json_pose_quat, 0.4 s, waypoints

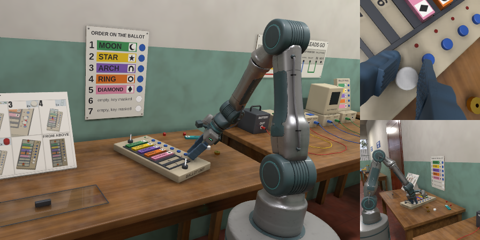R 476 90 53, 37 44 -82, 86 -50 12, 26. Base. Camera -601 685 551, 86 -42 -28, -41 -91 10
{"arm": {"position": [0.476, 0.090, 0.053], "rotation": [0.095, -0.818, -0.490, -0.285], "gripper": 0.026}, "base": [0.000, 0.000, 0.000]}

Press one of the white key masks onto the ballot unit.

{"arm": {"position": [0.475, 0.090, 0.056], "rotation": [0.093, -0.818, -0.492, -0.283], "gripper": 0.000}}
